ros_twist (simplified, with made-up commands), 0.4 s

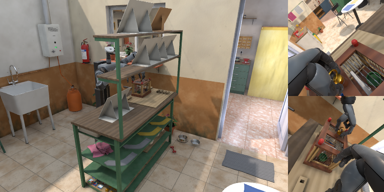R 467 -79 1174, 0 -1 -100, 21 98 -1, 70, tips 16 3 124, 28 90 125, 6 90 125, -13 40 66. L 473 171 1146, 0 -1 -100, -99 11 0, 21, tips 15 -28 123, 25 -66 124, 6 -64 123, -14 -43 57. Base. Camera 1816 -1952 1857, -49 80 -36, 85 52 0

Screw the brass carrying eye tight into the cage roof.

right_twist: {linear: {x: 0.000, y: 0.000, z: 0.000}, angular: {x: 0.00, y: 0.00, z: 0.00}}
right_gripper: {position: 0.070}
right_thumb: {thumb_x: 0.000, thumb_y: 0.000, thumb_z: 0.000}
right_index: {index_x: 0.000, index_y: 0.000, index_z: 0.000}
right_middle: {middle_x: 0.000, middle_y: 0.000, middle_z: 0.000}
right_ring: {ring_x: 0.000, ring_y: 0.000, ring_z: 0.000}
left_twist: {linear: {x: 0.003, y: 0.001, z: -0.001}, angular: {x: -0.01, y: 0.00, z: 1.79}}
left_gripper: {position: 0.034}
left_thumb: {thumb_x: 0.001, thumb_y: 0.015, thumb_z: 0.000}
left_index: {index_x: 0.001, index_y: -0.014, index_z: 0.003}
left_middle: {middle_x: 0.000, middle_y: -0.013, middle_z: 0.002}
left_ring: {ring_x: 0.000, ring_y: 0.003, ring_z: 0.019}
cmd_vel: {linear: {x: 0.000, y: 0.000}, angular: {z: 0.000}}
